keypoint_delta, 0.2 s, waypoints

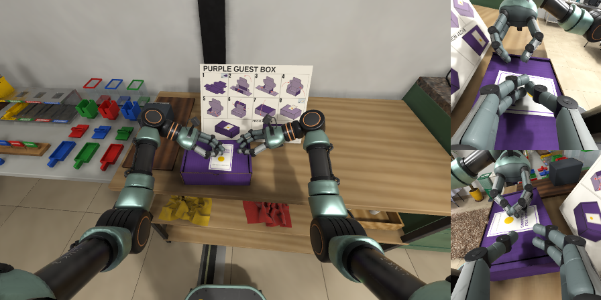R 49 508 441, -89 46 3, 10 13 99, 22, tips 0 -21 146, 12 19 147, -12 18 146. L -30 510 424, 88 45 -14, -9 -12 -99, 0, tips 0 7 144, 12 -3 146, -12 -6 146. Base. Head 1 50. Camera 1411, -1 77 64, 100 2 0

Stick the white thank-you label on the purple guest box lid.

R501504500499501494500503503t500499500i500501500m500502501 L498506483498499493499501501t500485492i500511494m500514494 B500500500
